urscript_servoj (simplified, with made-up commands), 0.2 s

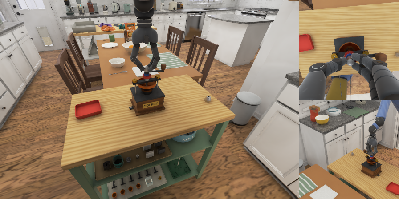R joints 148 4 -147 99 -32 51 -97, 763 -14 240, 0 -1 -100, 15 -99 1, 12, tips 0 -18 175, 15 15 177, -15 18 178. Torso joints 497. Base. Head -3 38. Camera 142 -7 525, 79 -3 -62, -4 -100 0
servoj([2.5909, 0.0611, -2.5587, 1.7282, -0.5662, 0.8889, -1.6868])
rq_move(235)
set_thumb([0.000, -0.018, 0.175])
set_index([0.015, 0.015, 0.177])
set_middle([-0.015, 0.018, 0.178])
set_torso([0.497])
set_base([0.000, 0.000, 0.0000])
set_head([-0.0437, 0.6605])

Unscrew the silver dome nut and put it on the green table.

servoj([2.5950, 0.0596, -2.5618, 1.7310, -0.5599, 0.8887, -2.1017])
rq_move(255)
set_thumb([0.000, -0.006, 0.171])
set_index([0.015, 0.006, 0.173])
set_middle([-0.015, 0.005, 0.173])
set_base([0.000, 0.000, -0.0001])
set_head([-0.0412, 0.6607])
